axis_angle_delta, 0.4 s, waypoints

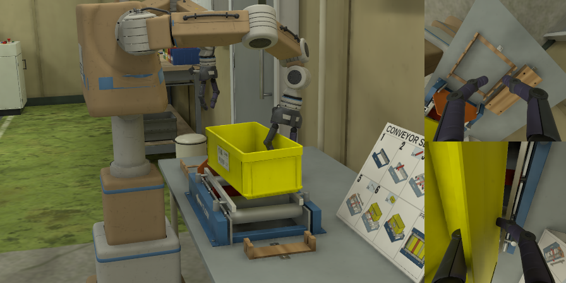R 393 -261 168, -27 -1 -96, 96 5 -27, 0, tips 0 -7 145, 0 7 146. L 337 272 235, 0 0 -100, 77 64 0, 24, tips 0 21 146, 0 -20 147. Base. Camera -177 -1708 613, 25 94 -24, 96 -26 -3

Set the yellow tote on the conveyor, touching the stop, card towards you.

right position: 0.9 4.8 -0.4; rotation: 0.00 0.07 -1.00 5.5; gripper: 0.1; thumb: 0.0 3.2 -2.2; index: 0.0 -4.2 -3.5
left position: 0.0 0.1 0.0; gripper: 2.4; index: 0.0 0.0 -0.1
base: 0.0 0.0 0.0
